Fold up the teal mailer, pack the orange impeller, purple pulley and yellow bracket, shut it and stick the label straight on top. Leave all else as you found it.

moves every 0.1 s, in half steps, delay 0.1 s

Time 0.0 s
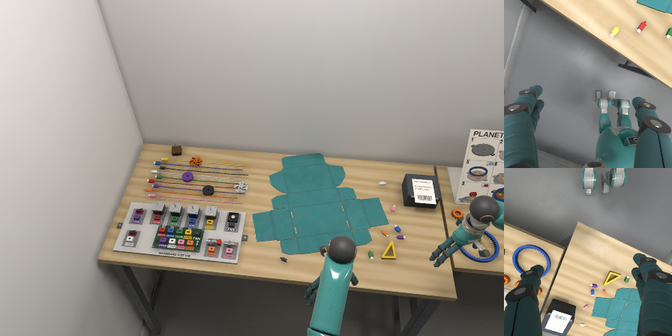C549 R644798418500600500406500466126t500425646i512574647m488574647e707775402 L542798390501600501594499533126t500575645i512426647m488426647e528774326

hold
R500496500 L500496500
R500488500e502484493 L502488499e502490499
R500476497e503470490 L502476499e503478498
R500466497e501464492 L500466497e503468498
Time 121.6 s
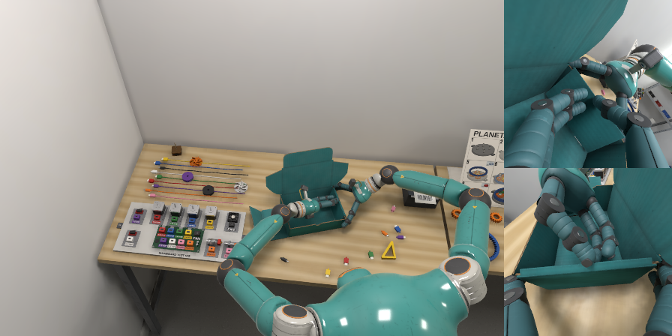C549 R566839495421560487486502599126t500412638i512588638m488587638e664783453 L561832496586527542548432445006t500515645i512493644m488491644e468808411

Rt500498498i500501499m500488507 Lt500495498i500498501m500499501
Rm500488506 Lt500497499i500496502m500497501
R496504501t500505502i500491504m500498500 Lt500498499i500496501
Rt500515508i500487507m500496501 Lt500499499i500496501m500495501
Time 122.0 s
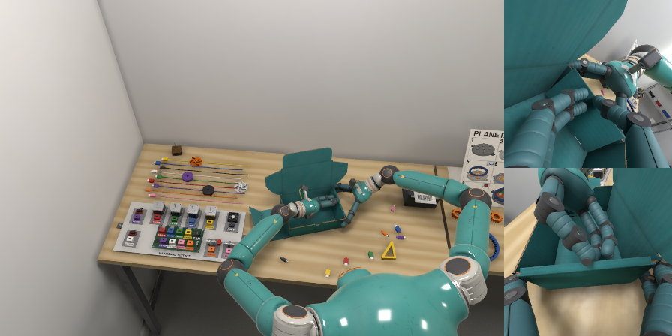C549 R566839495421560488486502599126t500411636i512587638m488579643e664783453 L561832496586527542548432445008t500516645i512491645m488491644e468809410

Rt500521510i500484508m500493502 Lt500499500i500497501m500495502
Rt500519509m500491504 Lm500496502
R496504501m500491504 Lt500495499i500501500m500499501
Rm500490504 Lt500492497i500504498m500502499
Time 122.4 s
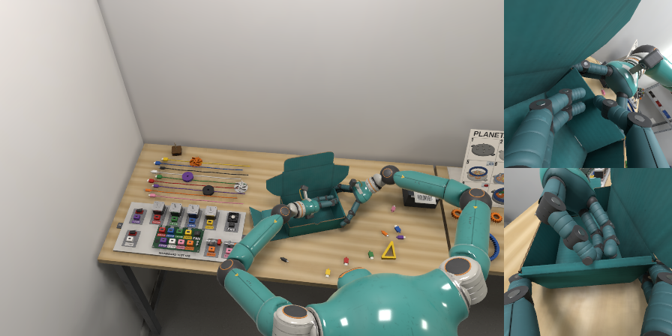C549 R567839495421560487486502599126t500418641i512581642m488578644e664783453 L561833496586527542548432445011t500516645i512488646m488489645e468809410

Ri500491504 Lm500502500
Lt500494498i500501499m500501500
Lt500495498
hold
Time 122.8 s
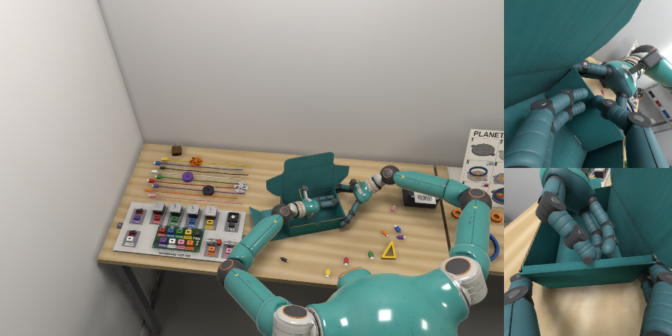C549 R567839495421560487485502599126t500419641i512581642m488578644e664783453 L561832496586527542548432445009t500515645i512491644m488489645e468809410

hold
L503512500
Ri500493504m500490504 L500516500t500494498i500501500m500501500
L500518500t500493498
L499520498i500502500m500502500
Lt500492497
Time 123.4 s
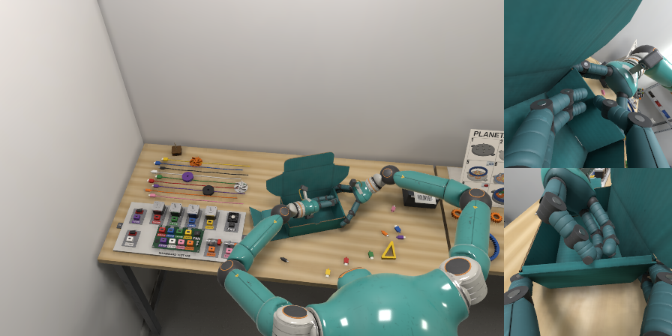C549 R567839495421560487485502599126t500419641i512582642m488578644e664783453 L560833496587527542548432445009t500516645i512491644m488490645e469809410

Lt500492497m500501500
Lt500493497i500499500m500499500
Lt500495499i500497501m500497501
Ri500492503m500489504 Lt500496499i500496501m500496501
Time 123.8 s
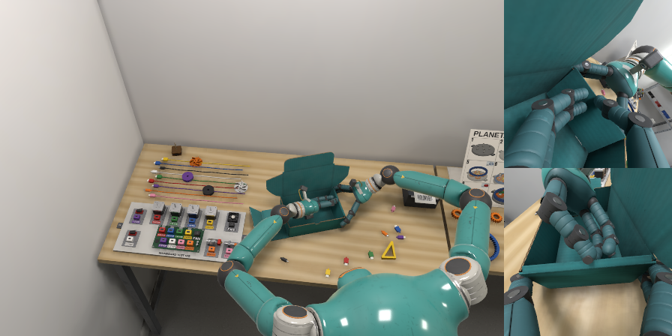C549 R567839495421560487486502599126t500419641i512582642m488578644e664783453 L560833497587526543548432445009t500517645i512491645m488491645e469810410

Lt500495499i500498501m500497501
Lt500493498m500499500
Lt500492497i500501500m500501500
L503516498i500502499
Ri500495503m500488505 L500508500
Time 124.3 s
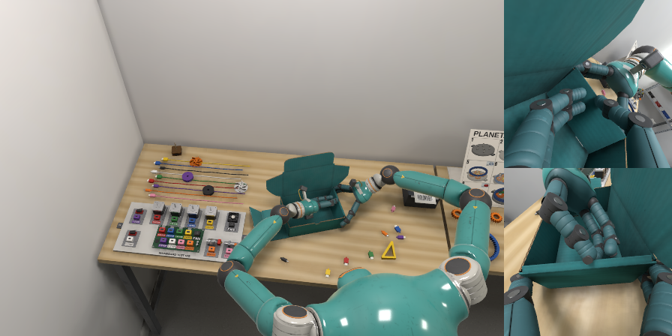C549 R566839495421560487485502599126t500419641i512581642m488578644e664783453 L560833497586526543548432445012t500518646i512489646m488489645e469810410

L497500502
L494496502t500491497
L491492502498500504500
L493488498496500515500t500494498
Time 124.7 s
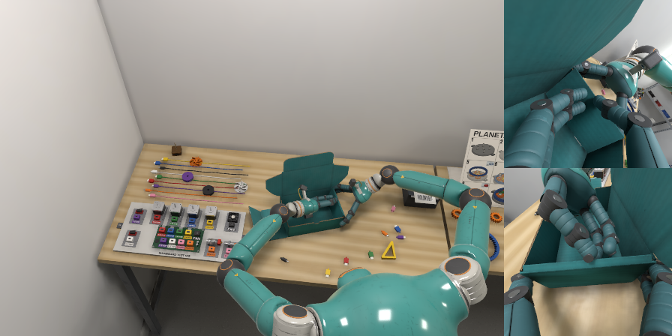C549 R566839495421560487486502599126t500420642i512582642m488578644e664783453 L559832497586528542549432445008t500515645i512491645m488489645e467807411

Rm500486504 L495484494496500528500t500496499i500499501m500500499
L498482491494502532500t500505502i500495502m500495502
L497482492493502533500m500494502
L497484492493500533500i500496501m500494503
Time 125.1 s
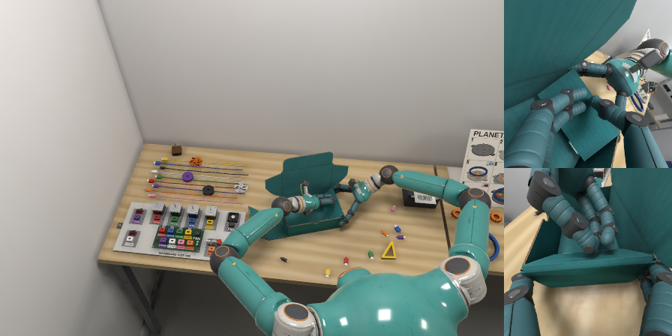C549 R566839495421560487486502599126t500420642i512582642m488578644e664783453 L558829496581543541559439447005t500511644i512490645m488489645e464792415

L496484495494500532500
L496490498496500521500m500499500
Lm500501499
hold
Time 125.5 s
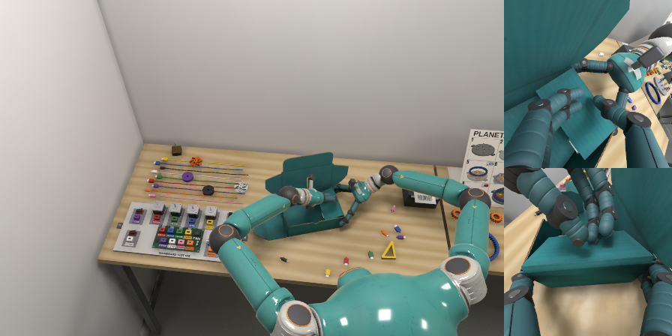C549 R566839495421560487485502599126t500420642i512582642m488578644e664783453 L557825495570560539571451449014t500516645i512486646m488484647e466772420

Lm500501500
Ri500495502m500486505
hold
L502502499
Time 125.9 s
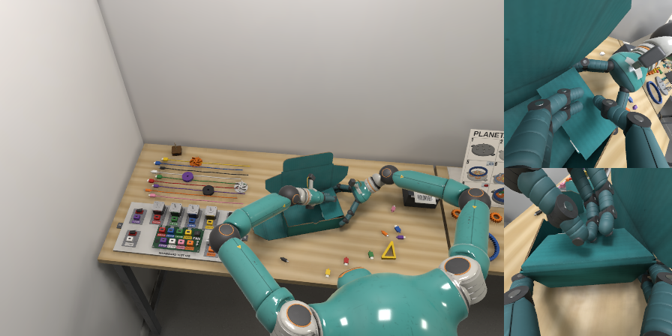C549 R566839495421560487485502599126t500420642i512582641m488578644e664783453 L557826495569561539571451450013t500516645i512486646m488485647e466772420

hold
Rm500485505 L502502499
hold
hold
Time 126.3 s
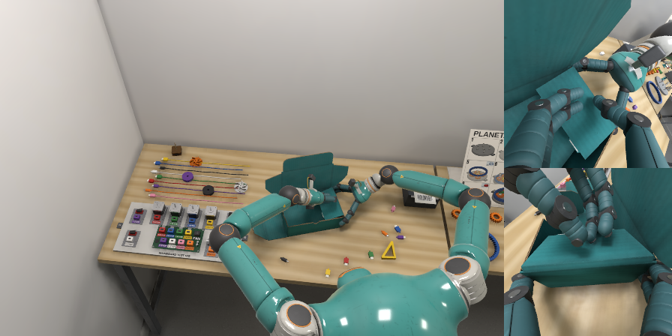C549 R566839495421560487485502599126t500420642i512582641m488578644e664783453 L557826495569561539571451450013t500516645i512486646m488486647e466772420

L507498502498500514500e521460514
L514496505496500528500
R500504500i500496502m500484506 L516494508495500534500
L515500506493500533500
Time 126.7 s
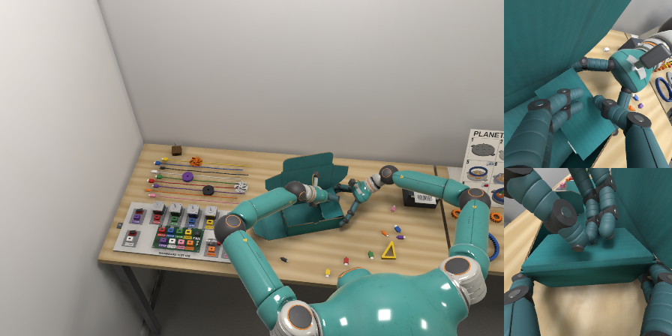C549 R566839495421560487485502599126t500420642i512582641m488578644e664783453 L559825495559572537578462450013t500516645i512486646m488486647e473761424

L516502505493500533500
L518508504494500532500
L515512504
L508514501500500503500
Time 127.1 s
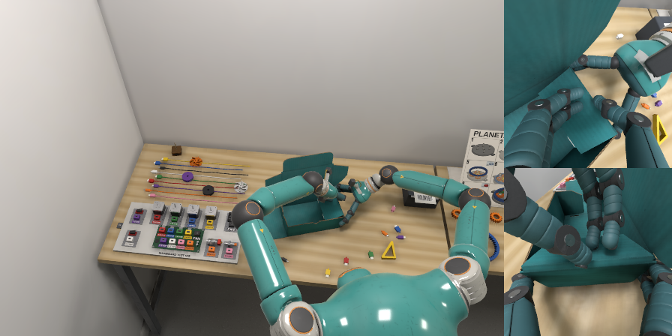C549 R566839495421560487486502599126t500420642i512582641m488578644e664783453 L562826496543584534584476452013t500516645i512486646m488485647e483755428

L503516500501500494500
Rt500511505m500483506 L503516500501500492500
L503512500501500492500m500499500
L502512499501500492500
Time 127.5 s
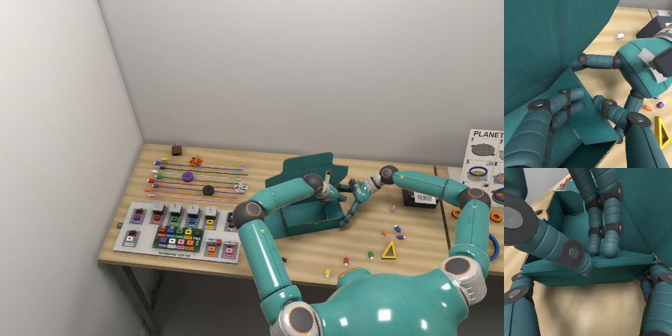C549 R566839495421560488486502599126t500420642i512582641m488578644e664783453 L562828497546581535583473452012t500516645i512487646m488486646e483757428

L502510499500500493500i500498501
L502510499i500497502
Lt500499500
hold
L502508499499502498500
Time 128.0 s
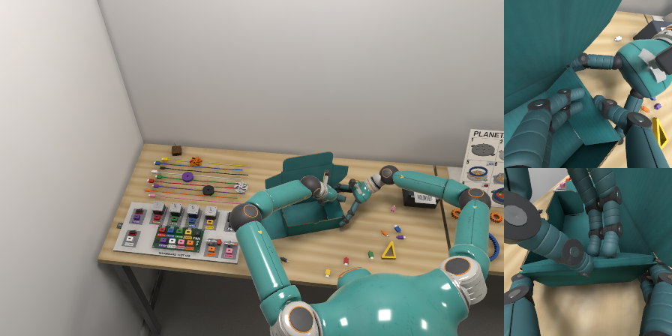C549 R566839495421560488486501599126t500419642i512582641m488578644e664783453 L562828496549580536583471452013t500516645i512487645m488486646e482758428

L502510499502502489500i500496503m500499501
L502512499502502479500
L499512498502500473500i500495503m500500501
L499512498503500470500m500501500
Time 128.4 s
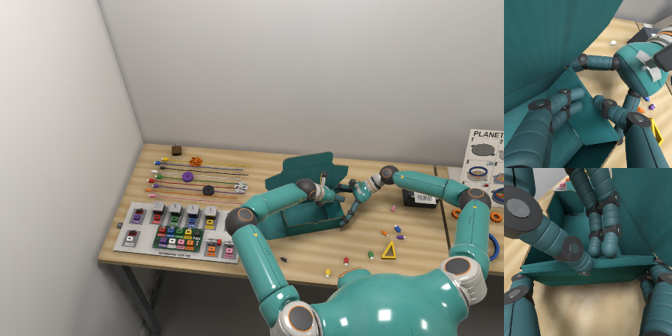C549 R566839495421560488486501599126t500419642i512582641m488578644e664783453 L562829496559572538578462451013t500516646i512487646m488485647e476764426

L502512499504502472500t500498500
L502512499504502472500i500494503m500501499
L503510500504502472500
L501510502504500472500
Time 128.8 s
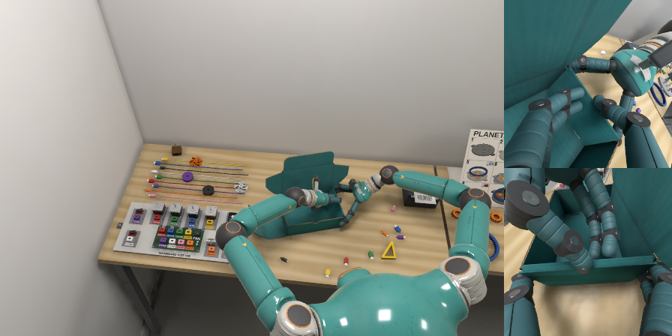C549 R566839495421560488486501599126t500419642i512582641m488578644e664783453 L562830496570559540570450449013t500516646i512486647m488485647e470774423

L501510502504500472500
L501510502504502472500t500498499m500501500
L501508502505502471500
L501508502505500471500i500495502
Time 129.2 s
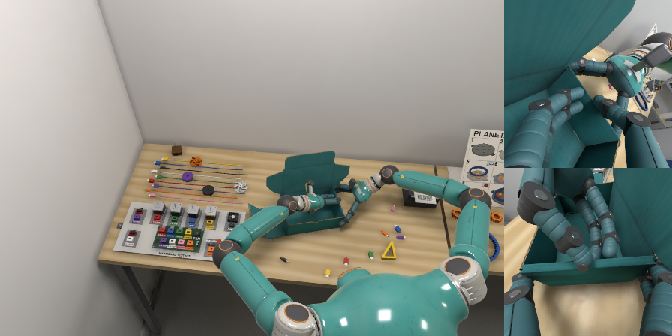C549 R566839495421560488486501599126t500420642i512582641m488578644e664783453 L562830496581542541559439447014t500516646i512486647m488485646e466791417

L502508503505500471500
L502506503505500474500i500496501
L502504503504500482500i500500499
L504502502i500503498
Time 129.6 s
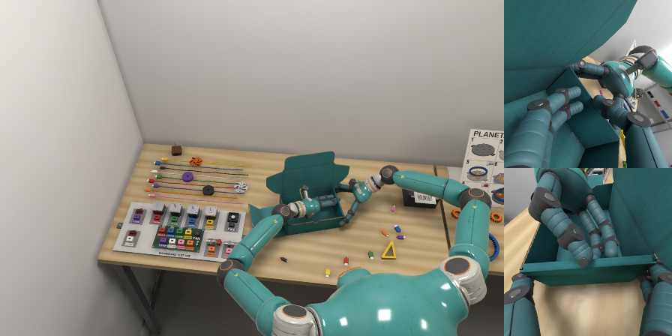C549 R566839495421560488486501599126t500420642i512582641m488578644e664783453 L561832496587524542546430445015t500516646i512481649m488486646e469811409

Lt500497499i500504498
hold
Lm500500501
L506502501
L506504501t500498499
L506506501
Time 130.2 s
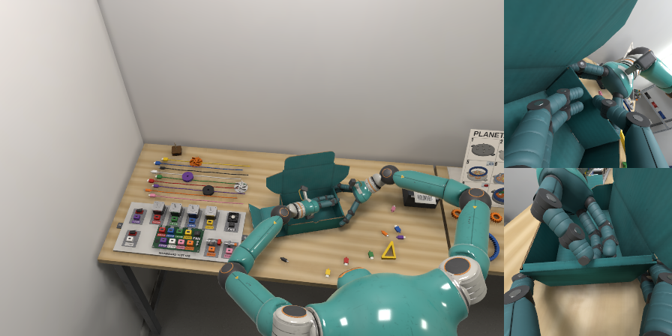C549 R566839495421560488486501599126t500420642i512582641m488578644e664783453 L561832496587524542546430445013t500515646i512485647m488486646e469812409

L506508501m500499502
L506510501
L506512501m500498502
Lm500497502
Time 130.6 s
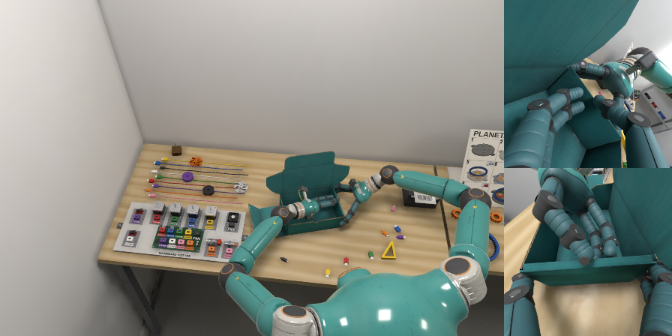C549 R566839495421560488486501599126t500420642i512582641m488578644e664783453 L561832496588523543545430444013t500516646i512485647m488488646e470812409

Lm500496502
Lt500496499m500495502
hold
Lm500494502
L504512499t500495499
L504516499m500493503
L504518499t500495498
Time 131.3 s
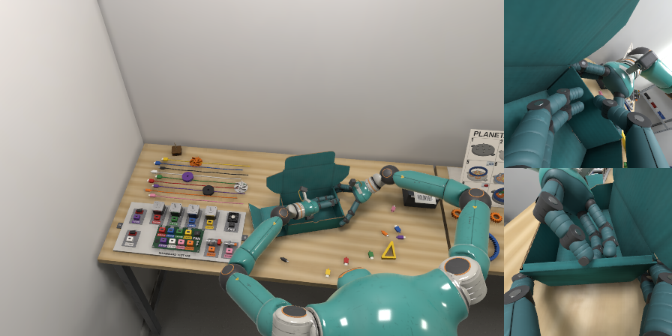C549 R566839495421560488486501599126t500420642i512582641m488578644e664783453 L561833496588522542545430444015t500517646i512485647m488486647e470813409

L504520499t500494498m500495502
hold
Lm500497500
Lm500498500
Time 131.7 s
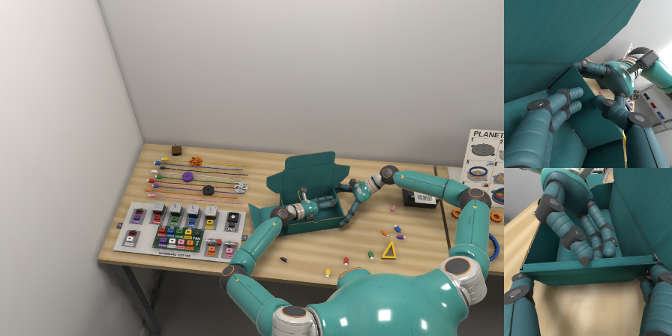C549 R566839495421560488486501599126t500420642i512582641m488578644e664783453 L561833496588522542545430444016t500517645i512485647m488483648e470814408

Lt500493499m500499500
hold
Lm500501500
Lt500493498
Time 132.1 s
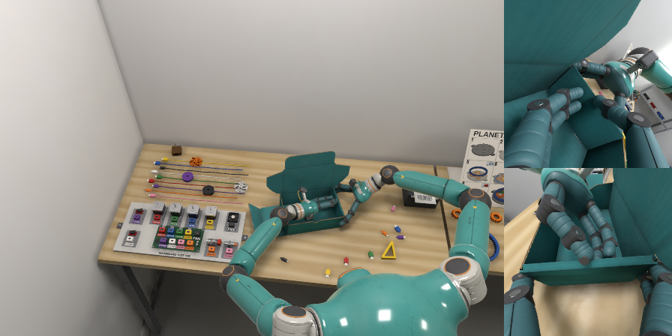C549 R566839495421560488486501599126t500420642i512582641m488578644e664783453 L561833496588522542544430444016t500517646i512485647m488483648e470814408

hold
L507514500t500497498i500496500m500497499
L507508500t500501498i500494500m500495499
L507500500t500502499m500494499
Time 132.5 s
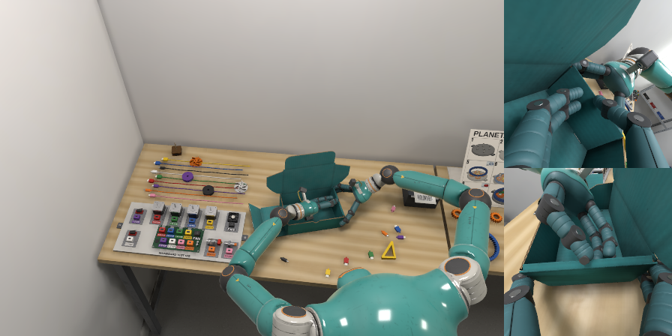C549 R566839495421560488486501599126t500420642i512582641m488578644e664783453 L561833496588522542544430444017t500517645i512484647m488482647e470814408

L507498502t500503500m500494500
L506496505t500504501
L508496507500500500500t500505501
L508496507t500505501
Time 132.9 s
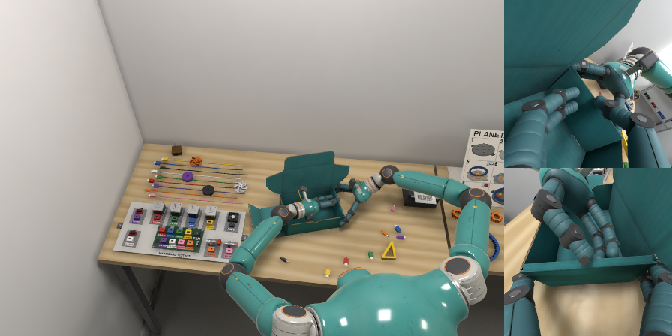C549 R566839495421560488486501599126t500420642i512582641m488578644e664783453 L561832496588523542545430445023t500518644i512479647m488477646e470813409

Rt500510504m500482506 L506498505t500504501
Lt500502501i500501500m500498501
Lt500495499i500505499m500503500
Lt500489496i500509497m500508498
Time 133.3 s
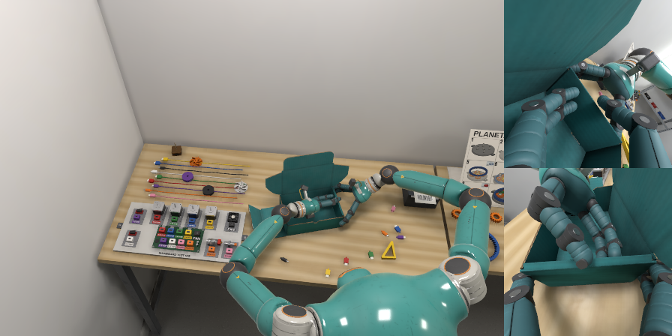C549 R566839495421560488486501599126t500420642i512582641m488578644e664783453 L562832497588524542545430445027t500522645i512479647m488477646e470812410

Lt500485494i500512496m500511497
Lt500504501i500497500m500502501
Lt500508503i500493502m500501502
L504504499t500511504i500490503
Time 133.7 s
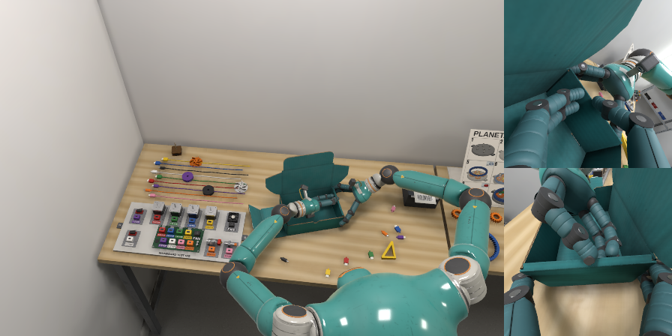C549 R566839495421560488486501599126t500420642i512582641m488578644e664783453 L562832497587523542546430445021t500519644i512482645m488480645e470812410

L504506499t500505502i500496501
L506508501t500501500m500499502
L506508501t500498500i500501500m500498502
L506508498t500498499m500497502
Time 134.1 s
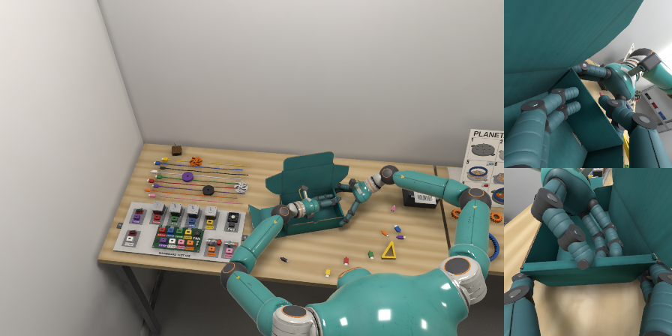C549 R566839495421560488486501599126t500420642i512582641m488578644e664783453 L561833497587523543546430445026t500524646i512478647m488482646e471812410

L506508498m500495502
hold
Lm500495502
Lt500498500m500494502
hold
L506506501m500494502
L506508501m500494502
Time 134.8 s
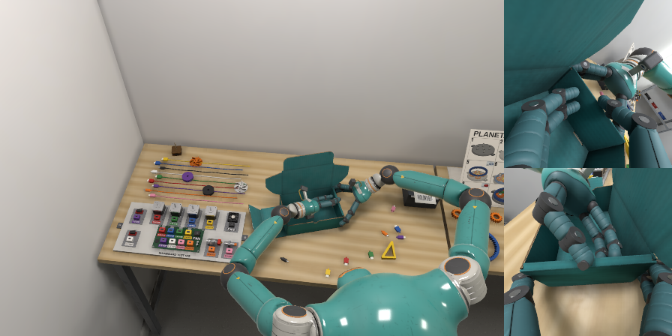C549 R566839495421560488486501599126t500420642i512582641m488578644e664783453 L561833497588523542545430445026t500523646i512479647m488480646e471813409

L506510501t500497499m500494502
L504512499m500494502
L504512499m500494502
L504514499
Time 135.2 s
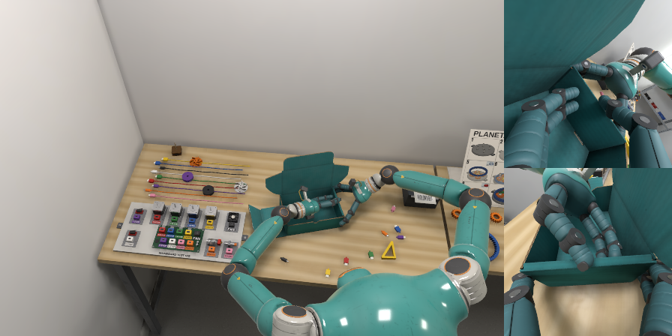C549 R566839495421560488486501599126t500420642i512582641m488578644e664783453 L561834497588523543545430445029t500525646i512479647m488478647e471813409

L504516499t500495499
Lt500494499
Lt500493498
Lt500492498m500497501
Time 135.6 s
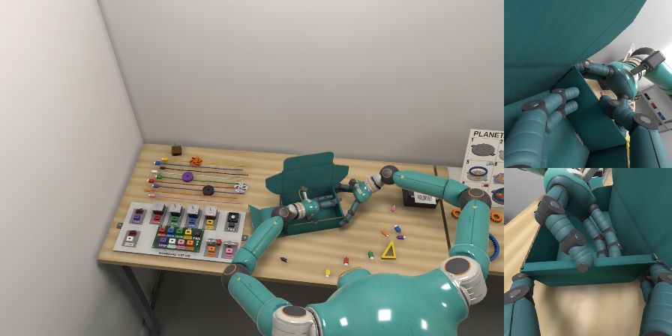C549 R566839495421560488486501599126t500420642i512582641m488578644e664783453 L561834497588523543545430445030t500526646i512479647m488477647e472814409

Lt500491498
Lt500491498m500498501
Lt500490498
Lm500499501
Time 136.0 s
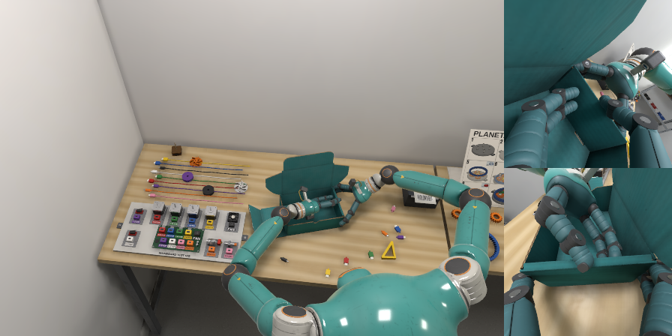C549 R566839495421560488486501599126t500420642i512582641m488578644e664783453 L562834497588523543545430445030t500525646i512479647m488477647e472814409

L504514499t500489497
L504520499m500500501
L504522499t500489497
Lt500488496m500501500
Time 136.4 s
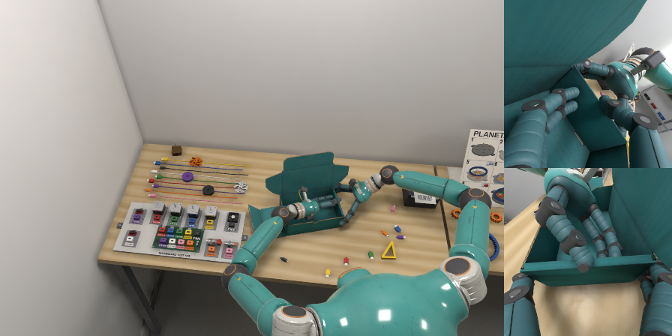C549 R566839495421560488486501599126t500420642i512582641m488578644e664783453 L561834497588522543545430445030t500525646i512479647m488477647e472814409

Lt500487496
Lt500486496
hold
Lt500485496
Lm500502501
Lt500484495
Lt500483495m500502500
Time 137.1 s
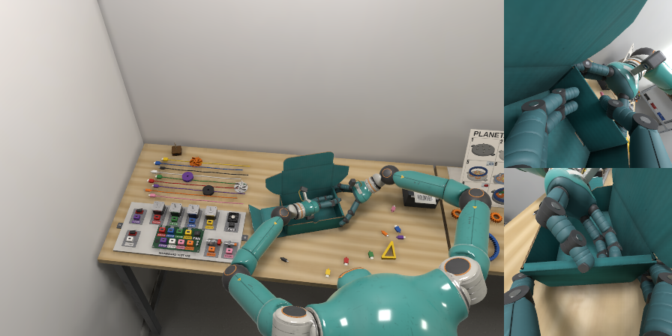C549 R566839495421560488486501599126t500420642i512582641m488578644e664783453 L561834497588522543545430445030t500525646i512479647m488477647e472814409

L506516498
L506504498t500482495m500503500
L504496499t500483494
L503490500501500504500m500506500
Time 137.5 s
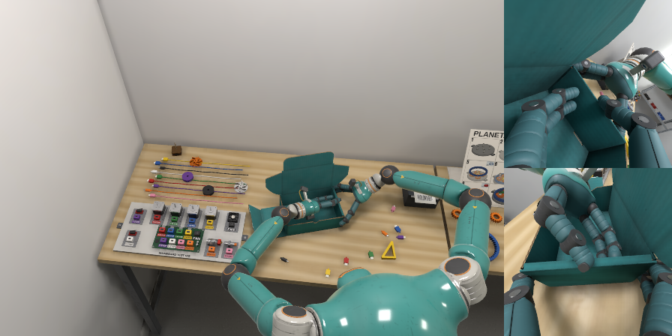C549 R566839495421560488486501599126t500420642i512582641m488578644e664783453 L562833497588523542545430445027t500521646i512479647m488475647e471813409

L503488500t500496498i500503500m500508499
L502490499t500501500m500508499
L500494497t500500501i500503499m500506498
Lt500488496i500511496m500514495
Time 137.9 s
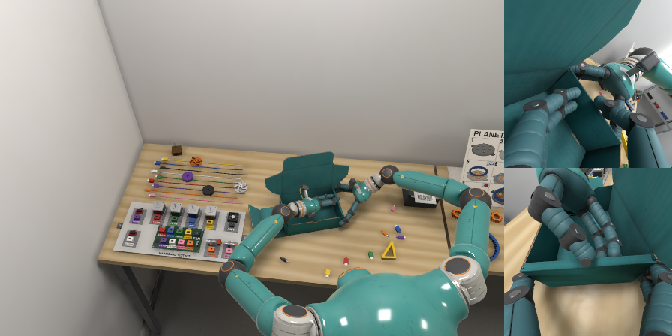C549 R566839495421560488486501599126t500420642i512582641m488577644e664783453 L562831497587525543547431445022t500518644i512481647m488477647e469810410

Lt500477490i500518493m500521492
L503500500t500478489i500517493m500520492
Lt500490495i500510497m500513496
Lt500497499i500499501m500504500
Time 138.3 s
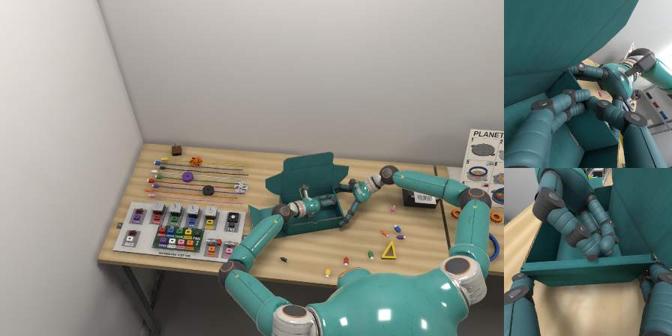C549 R566839495421560488486501599126t500420642i512582641m488577644e664783453 L561831497587525543547431445000t500506641i512497641m488490642e469810410

Lt500501501i500494503m500499502
Lt500503502i500492503m500497502
Lt500505502i500492503m500495503
Lt500508503i500493502
L504506499t500508503i500495502
